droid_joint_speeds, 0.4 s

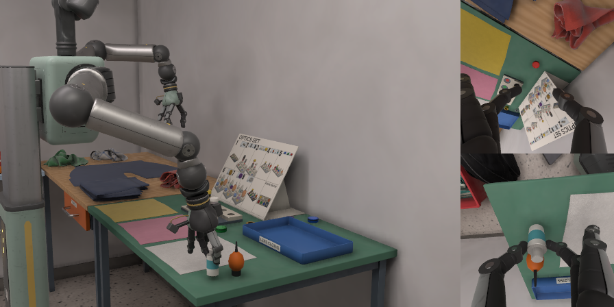R joints 96 120 -117 109 -55 -6 -14, 259 -612 65, 24 0 -97, 0 100 0, 26, tips 0 -23 144, 23 85 143, 0 20 146, -23 85 143. L joints 121 50 -116 97 -73 23 -18, 573 276 306, 10 -20 -97, 91 42 1, 51, tips 0 35 145, 23 -102 129, 0 -34 147, -23 -102 129. Torso joints 783. Base. Camera -375 -1784 566, 50 85 -17, 86 -51 0

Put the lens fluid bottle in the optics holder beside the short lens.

[0.01, 0.02, 0.16, 0.35, -0.21, -0.09, 0.16, 0.91, 0.000, 0.000, 0.000, 0.000, 0.000, 0.000, 0.000, 0.000, 0.000, 0.000, 0.000, 0.000, 0.00, 0.00, 0.00, 0.00, 0.00, 0.00, 0.00, 0.58, 0.000, 0.000, 0.000, 0.000, 0.000, 0.000, 0.000, 0.000, 0.000, 0.000, 0.000, 0.000, -0.002, 0.000, 0.000, 0.000]
